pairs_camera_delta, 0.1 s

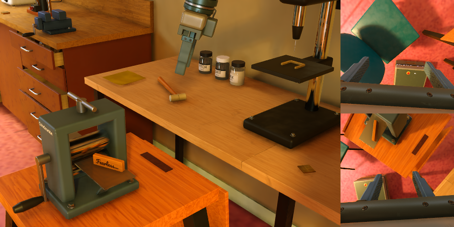R 29 -107 883, -24 89 40, 20 -36 91, 59. L -320 328 294, 0 91 41, 15 -41 90, 110. Camera 1453, 0 -91 -41

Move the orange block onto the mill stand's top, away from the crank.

R: position x=-10 y=+25 z=+3 rotation rx=+0.5 ry=-0.3 rz=+4.2 | L: position x=-1 y=+1 z=-1 rotation rx=+0.1 ry=+0.0 rz=+0.0
